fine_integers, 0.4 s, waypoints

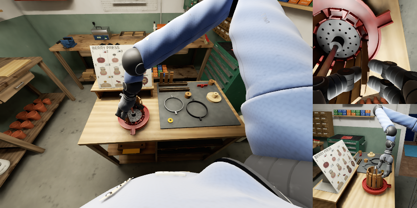R 525 104 1020, 18 33 -93, -83 55 4, 7, tips 0 -15 176, 15 15 178, -15 14 178. Base. Head -10 50. Camera 132 -18 1539, 63 -11 -77, -18 -98 0
52538,10401,102013,-13155,24770,3070,696,0,-1507,17641,1517,1461,17798,-1517,1418,17763,0,0,0,-1817,8697

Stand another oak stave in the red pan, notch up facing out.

52616,10407,101691,-13151,24761,3059,0,0,-467,17171,1517,560,17479,-1517,621,17453,1,-4,1,-1811,8697
